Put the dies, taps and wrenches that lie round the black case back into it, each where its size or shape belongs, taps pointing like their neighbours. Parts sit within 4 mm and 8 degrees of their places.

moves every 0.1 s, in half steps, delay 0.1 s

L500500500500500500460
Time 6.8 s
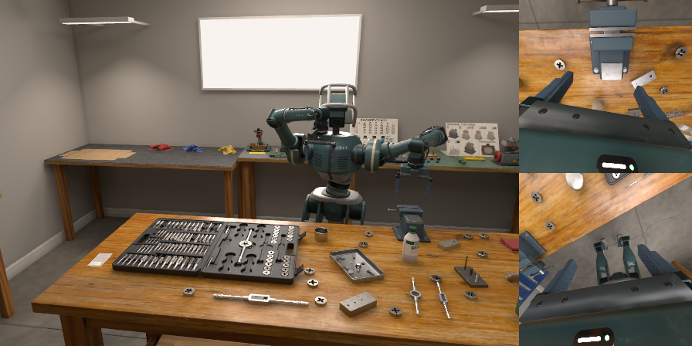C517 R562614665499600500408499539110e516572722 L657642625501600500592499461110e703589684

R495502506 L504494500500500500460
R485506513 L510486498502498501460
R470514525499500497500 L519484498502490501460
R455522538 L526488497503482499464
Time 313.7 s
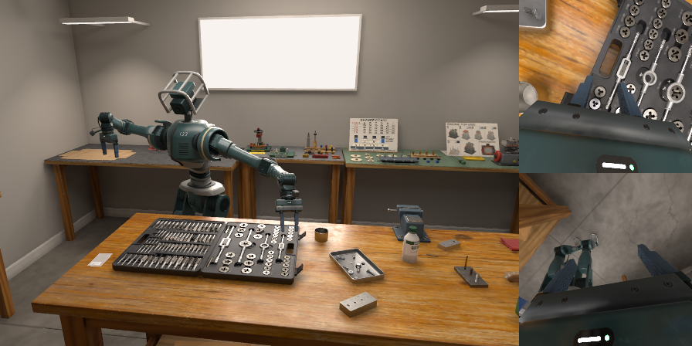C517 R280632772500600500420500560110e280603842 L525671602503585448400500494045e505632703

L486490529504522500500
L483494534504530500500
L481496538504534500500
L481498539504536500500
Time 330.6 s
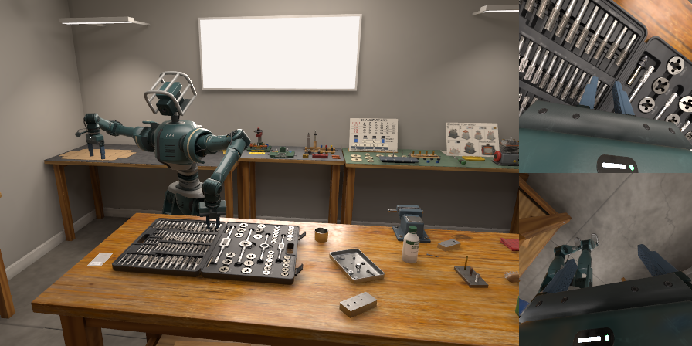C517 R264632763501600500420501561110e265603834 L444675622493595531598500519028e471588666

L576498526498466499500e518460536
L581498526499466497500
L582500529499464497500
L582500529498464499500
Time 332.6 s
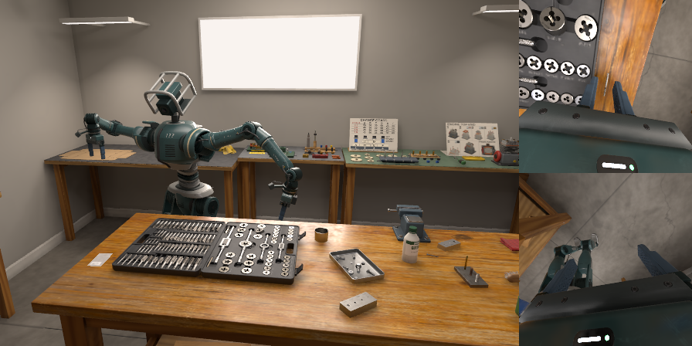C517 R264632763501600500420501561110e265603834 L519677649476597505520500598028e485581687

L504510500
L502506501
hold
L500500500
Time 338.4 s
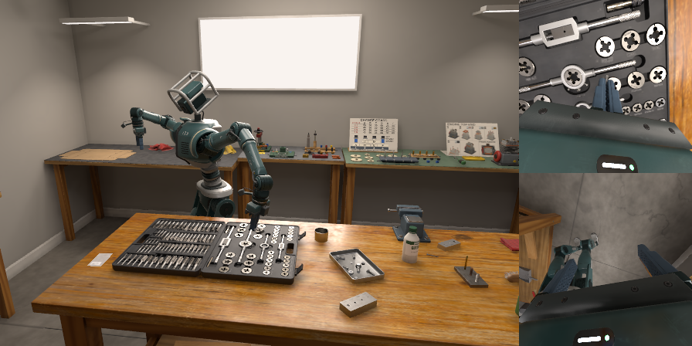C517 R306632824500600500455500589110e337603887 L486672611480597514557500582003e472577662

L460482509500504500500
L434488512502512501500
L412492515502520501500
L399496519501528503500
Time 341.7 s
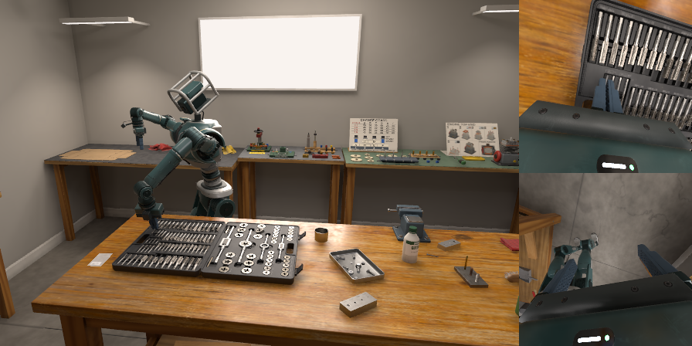C517 R306632824500600500455500589110e337603887 L378680629507594534599498484003e423582645

L500508500500500500500
hold
hold
hold
L500500500500500500510
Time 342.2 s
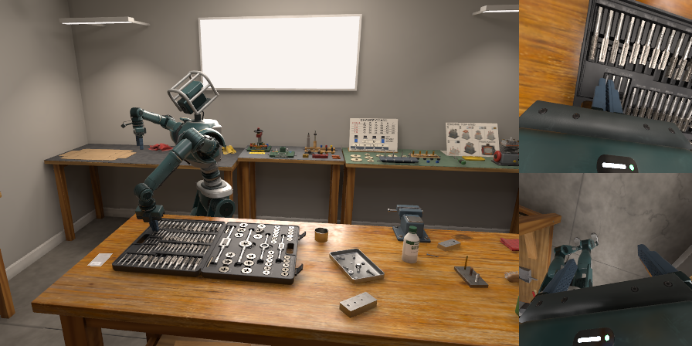C517 R306632824500600500455500589110e337603887 L378682629507594534599498484003e422583645

hold
hold
hold
L502498496499500497500
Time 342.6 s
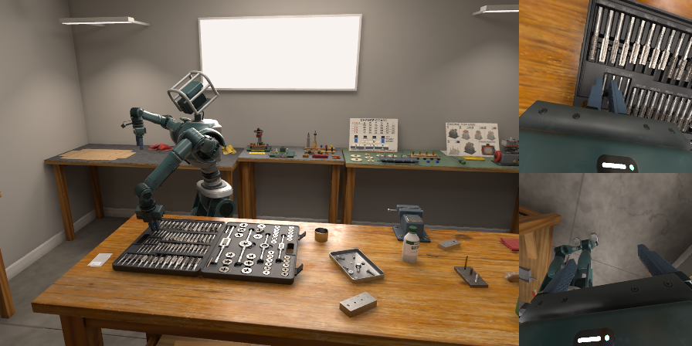C517 R306632824500600500455500589110e337603887 L378682629507594534599498484013e422583645

L504496493499500493500
L505496489500500491487
L506496487498500490500
L505498489
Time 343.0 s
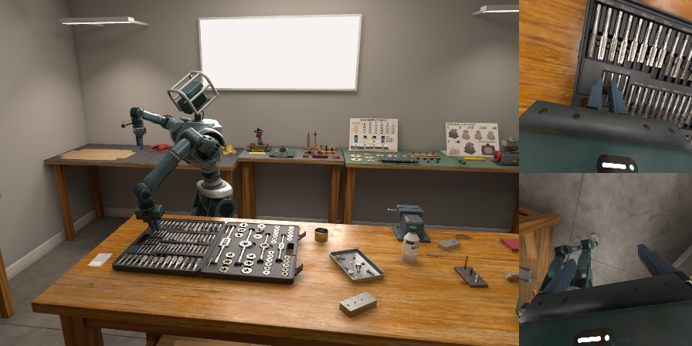C517 R306632824500600500455500589110e337603887 L379681628511593534599494484008e420583645

L503502495499500497500
L501506498
L500508500
L500510500
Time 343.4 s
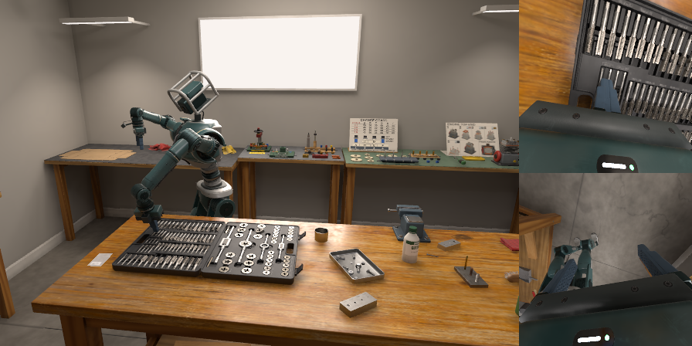C517 R306632824500600500455500589110e337603887 L380682626514593533598491484000e418584645

L500510500
L500508500
hold
hold
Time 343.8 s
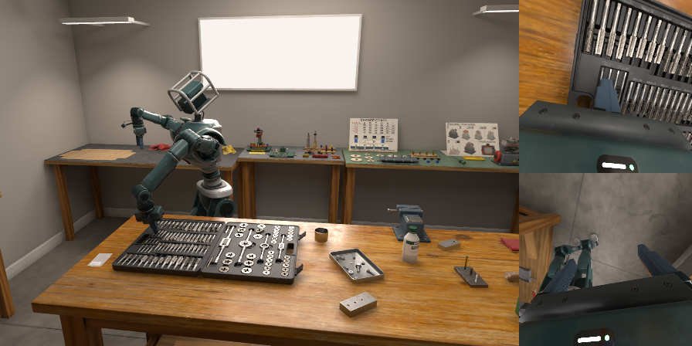C517 R306632825500600500455501589110e337603887 L380683626514593533598491484000e418584645

L498502499
L498494499
L497484501502500510500e521488502
L501474503502500519500e543484499
L502458501502500514500
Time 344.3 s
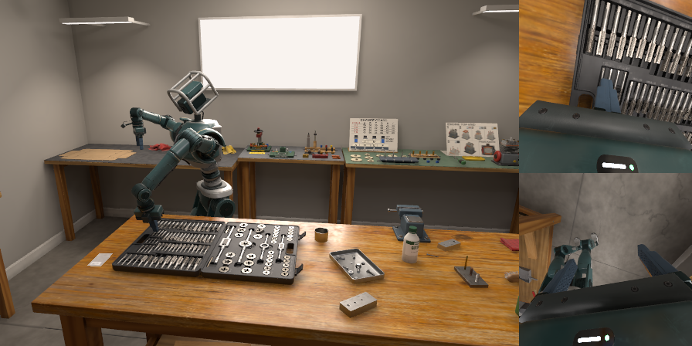C517 R306633824500600500455500589110e337603887 L379680627510594534599496484000e420583645

L500442500502500505540
L500430500502500501540
L502426501501500498540
L502432501501500498540
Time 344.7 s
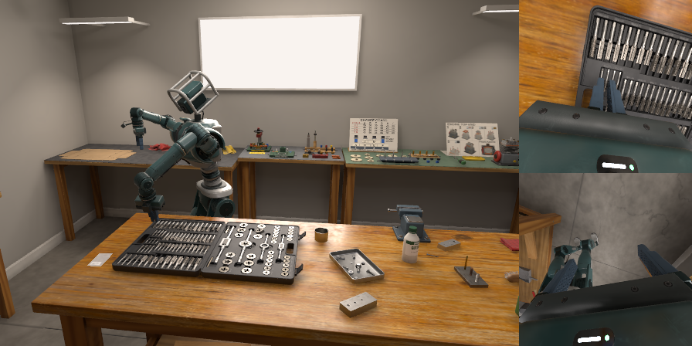C517 R306632824500600500455500589110e337603887 L380667626505594535599500484013e427578647

L500442500500500500540
L500454500500500500540
L500464500500500500540e502482510
L500474500500500500540
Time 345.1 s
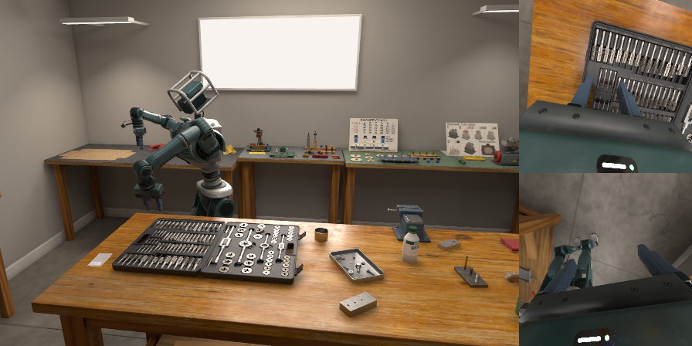C517 R306632824500600500455500589110e337603887 L380655627505594535599500484049e431572649

L500484500500500500537
L500494500
L500498500
hold
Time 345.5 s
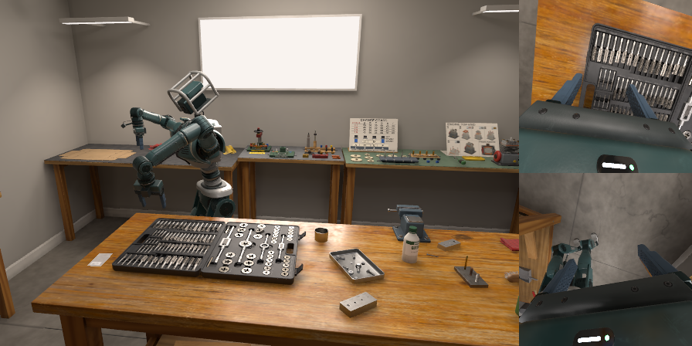C517 R306632824500600500455500589110e337603887 L380652626505594534599500484085e431570650

hold
hold
B499501503
B495506512
B489513524
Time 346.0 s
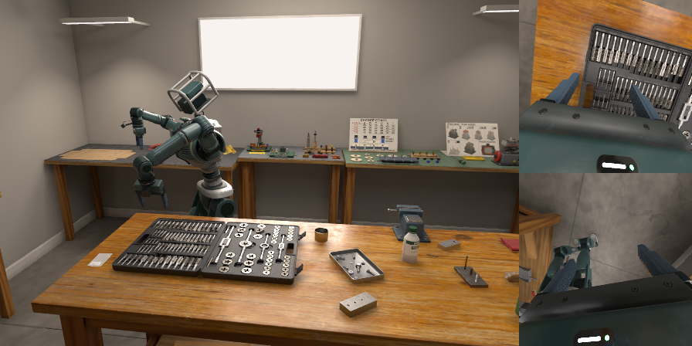C517 R306633824500600500454501589110e337603887 L381652626505594534599500485090e432570650

B484520537
B479525547
B475528554
B472531560
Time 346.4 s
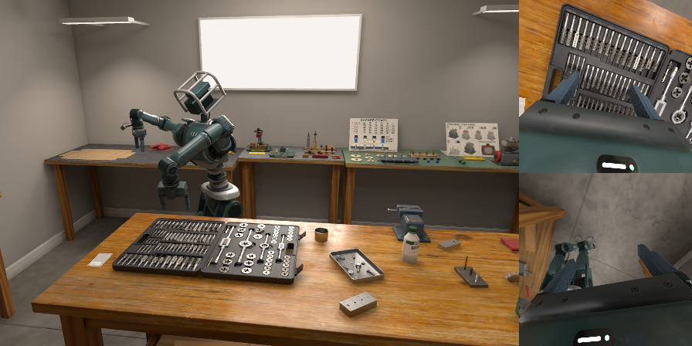C517 R312633806501600500444501583110e335603875 L410652619501594535600500497090e454570649

B471532563
B471532562
B472530559
B475527553
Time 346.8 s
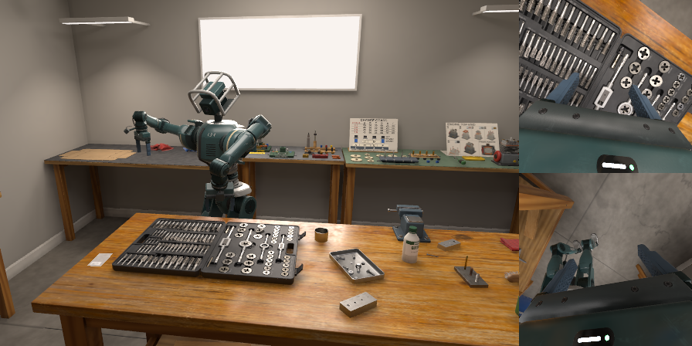C517 R326632780500600500430500571110e336603852 L457653614494594535599501516090e494570652

B480523545
B485518535
L496500498501500498500 B490512524
B495505511
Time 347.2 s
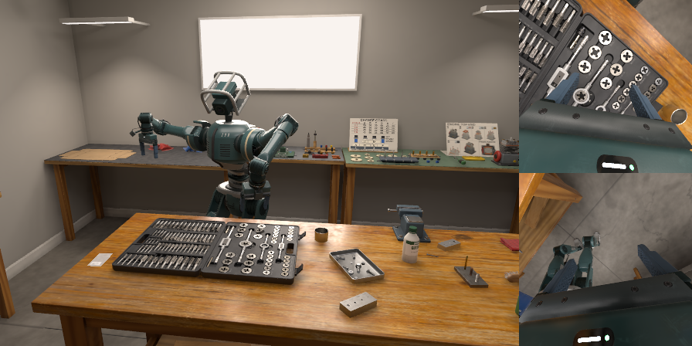C517 R338632764500600500421500561110e339603836 L489653617490594533596501528090e524570660

hold
hold
L499500502
hold
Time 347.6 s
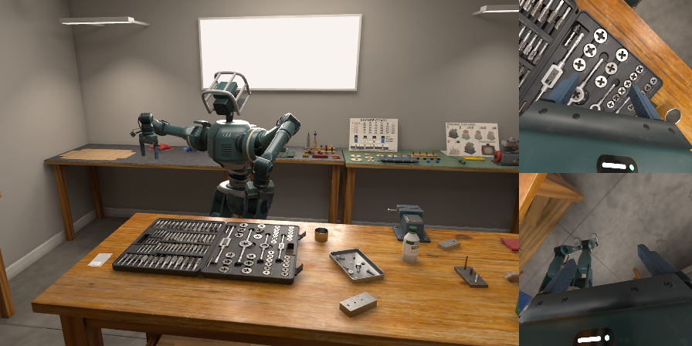C517 R338633763501600500421501561110e339603834 L491652617490594534596500529090e527570661

hold
hold
hold
hold
L500490504500500500460
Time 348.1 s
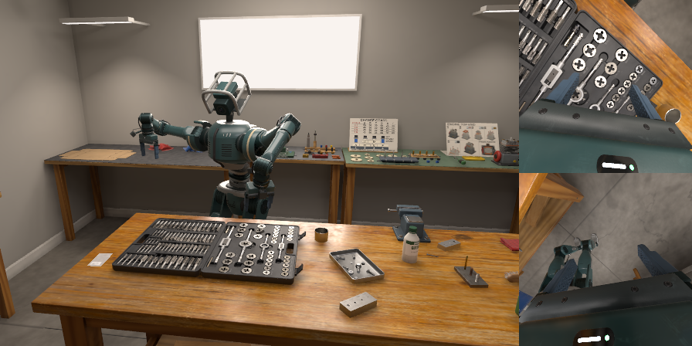C517 R339632763500600500421500561110e339603834 L491652618490594534596500529090e527570661

L500482509500498500460
L501484516500490500463
L502492523500482500500
L502500528500474500500
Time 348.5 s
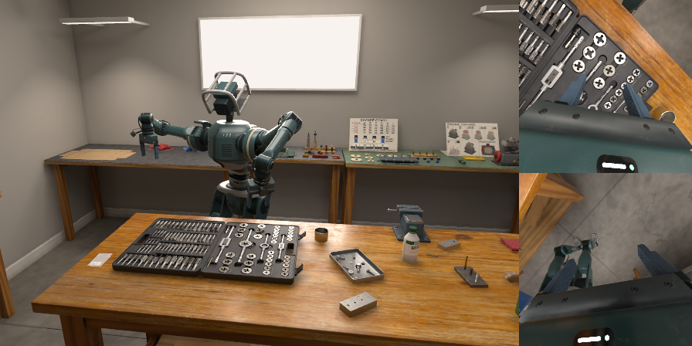C517 R339632763501600500421500561110e339603834 L491650620488594533594500534063e529569663

L503508526500468500500
L501516521500464500500
L501524516500464500500
L502528510498464499500e510494512
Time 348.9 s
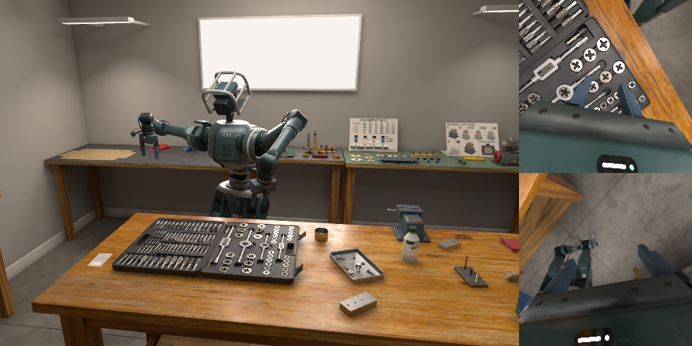C517 R339632763501600500421500561110e339603834 L492652625481594529583500556048e535567668

L502528505498464499500e505494509
L499528502500464500500e504496506
L499530502500464500500
L500530500498464499500
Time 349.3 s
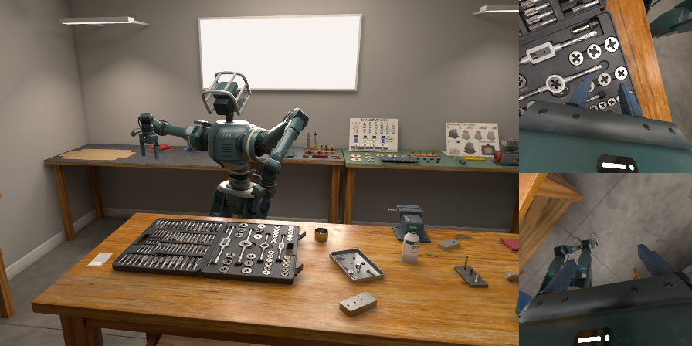C517 R339632763501600500421500561110e339603834 L492658626474594522565500576048e537566670

L500530500500464500500
L500530500501464498500
L502530501501466498500
L500526500498468499500
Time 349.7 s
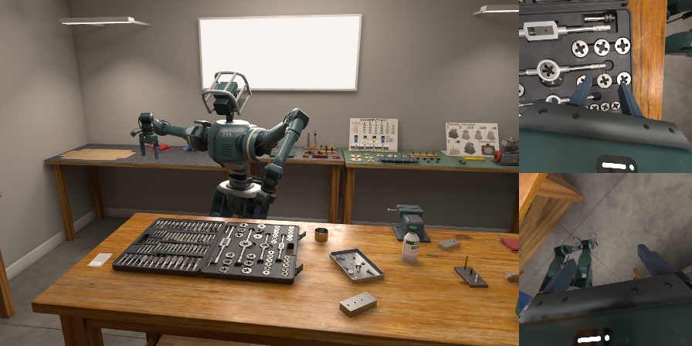C517 R339632763500600500420500561110e339603834 L492665627470594514542500591048e537566671

L500522500498472499500
L501518498500476500500
L501518498500480500500
L500518500500484500500
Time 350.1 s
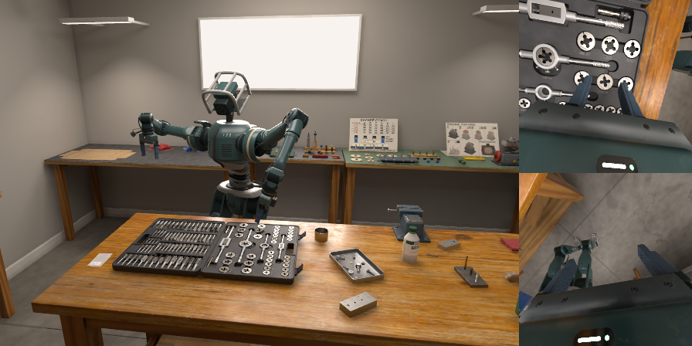C517 R339632763500600500420500561110e339603834 L492669626468594507523500597048e536566670

L500518500500488500500
L500516500
L500512500
L500506500
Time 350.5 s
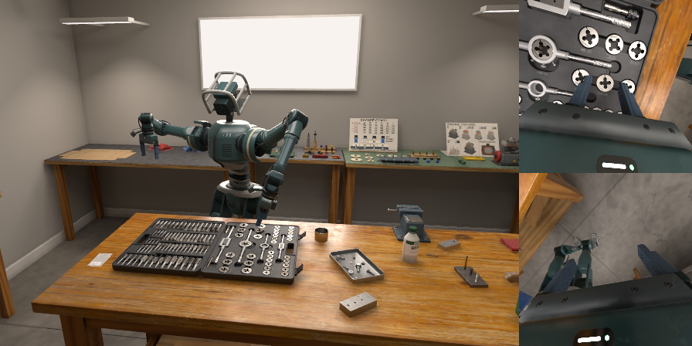C517 R339632763500600500420500561110e339603834 L492673627468594505516500599048e536567669

L500504500
hold
hold
hold
L498508504499500497497
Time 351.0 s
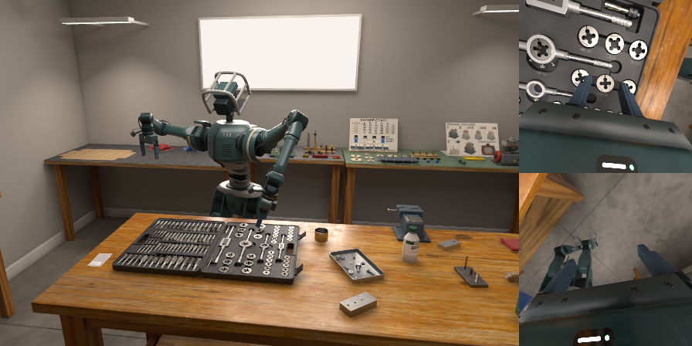C517 R339632763500600500421500561110e339603834 L492674627468594505516500599048e536567669

L496518507
L497520505
L499520502e492508489
L500518500e492508489
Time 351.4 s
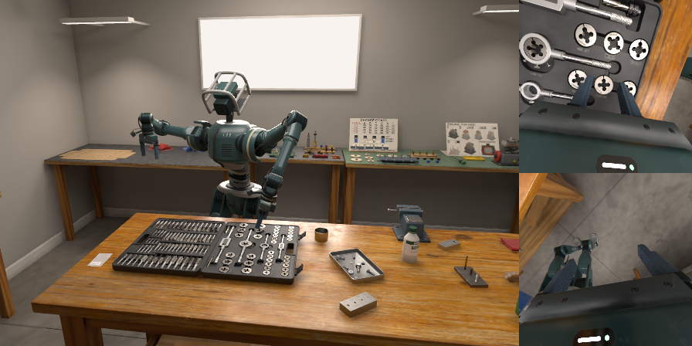C517 R339632763500600500421500561110e339603834 L491677628469595505516500599045e534569667

L501518498
L501518498
L500518500
hold
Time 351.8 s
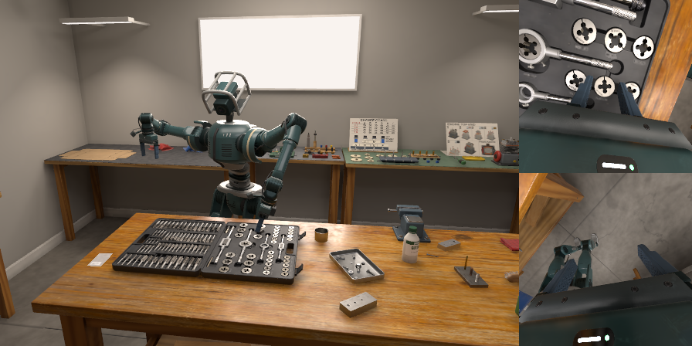C517 R339632763500600500421500561110e339603833 L491681627469595505516500599045e534571665

hold
L500500500
L500500500500500500484
hold
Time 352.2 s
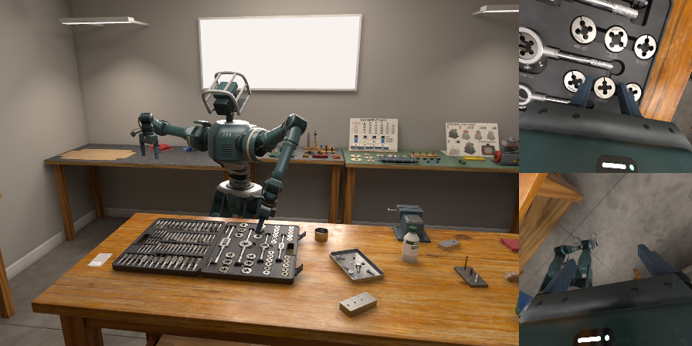C517 R339632763500600500420500561110e339603833 L491682627469595505516500599045e534571665

hold
hold
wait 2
L502500501501500498490
hold
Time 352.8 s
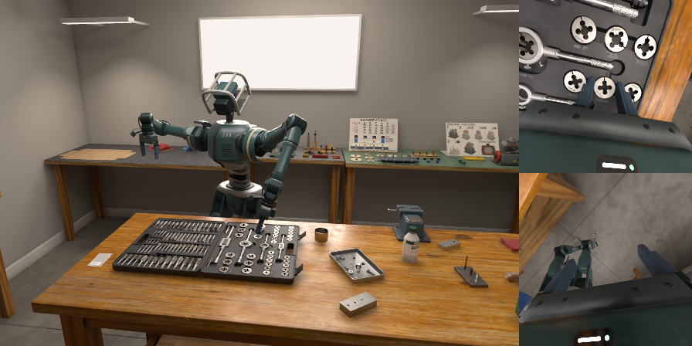C517 R339632763500600500420500561110e339603833 L491682627469595505516500599037e534571665

L500500500
hold
hold
L500492500
L496480498
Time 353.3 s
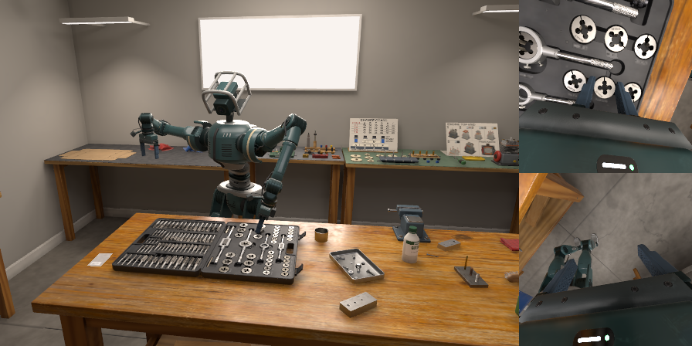C517 R339632763500600500420500561110e339603833 L491682628469595505516500599036e534571665

L484472488
L469468473
L448476457
L433486445499502502500
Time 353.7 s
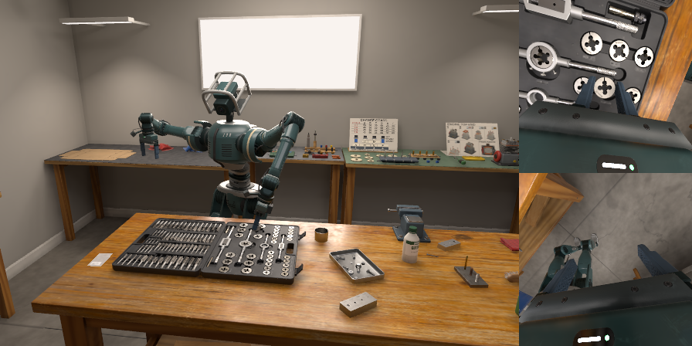C517 R339632763500600500421500561110e339603834 L487676623469595505516500599036e532569665

L429494441e443518461
L432502444
L441508453
L456514463
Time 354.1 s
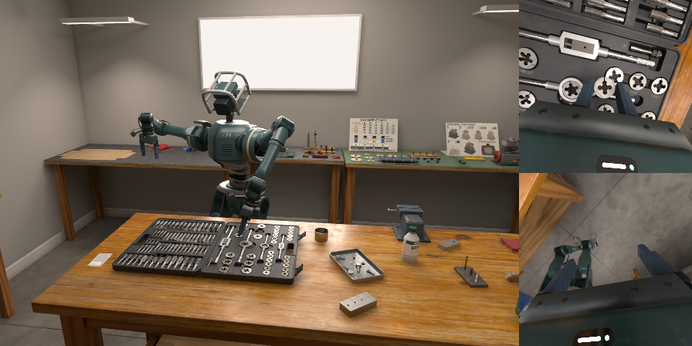C517 R339632763500600500420500561110e339603833 L472676611469595506517499599036e520573657

L473518478
L491518491
L499510497
hold
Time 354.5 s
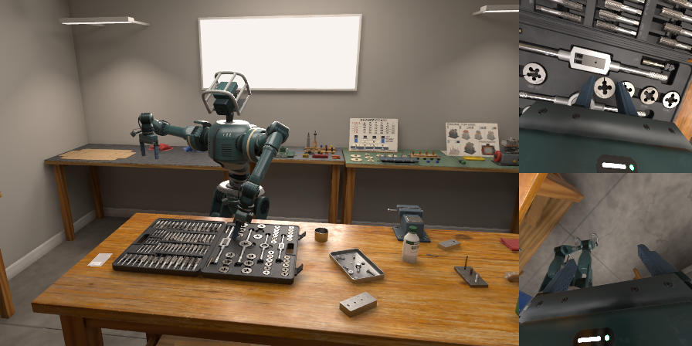C517 R339632763500600500420500561110e339603834 L467680607469595505517500599036e514578652

L500502500
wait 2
L500504500
hold
L500508500
hold
L500510500
